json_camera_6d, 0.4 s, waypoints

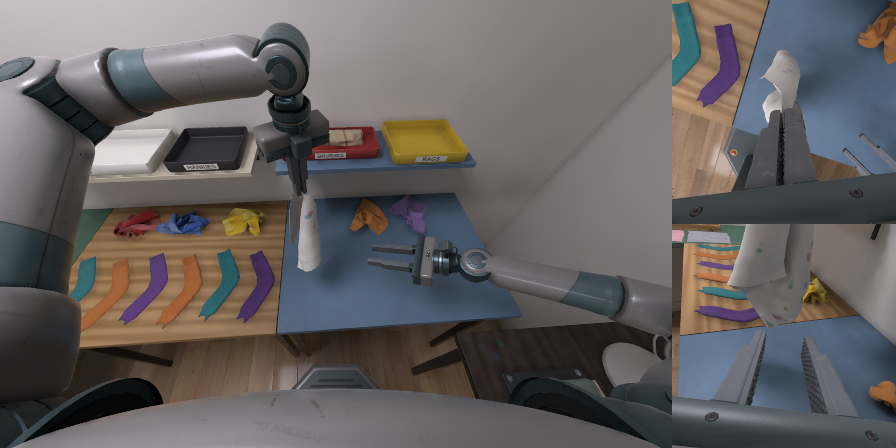R 113 92 670, -89 -4 46, 34 -74 59, 40. L -85 -84 530, -5 56 83, 85 -41 33, 3. Base. Head 0 52. Camera 807, 0 -62 -79
{"right": {"position": [0.113, 0.092, 0.670], "rotation": [-0.319, -0.675, -0.665, 0.338, -0.737, 0.586], "gripper": 0.040}, "left": {"position": [-0.085, -0.084, 0.530], "rotation": [-0.520, -0.721, 0.457, 0.853, -0.409, 0.325], "gripper": 0.003}, "base": [0.000, 0.000, 0.000], "head": [-0.001, 0.902]}

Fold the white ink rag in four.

{"right": {"position": [0.118, 0.092, 0.670], "rotation": [-0.315, -0.675, -0.667, 0.338, -0.736, 0.586], "gripper": 0.040}, "left": {"position": [-0.079, -0.084, 0.528], "rotation": [-0.520, -0.723, 0.455, 0.853, -0.406, 0.328], "gripper": 0.006}, "base": [-0.016, -0.050, -0.151], "head": [-0.001, 0.901]}
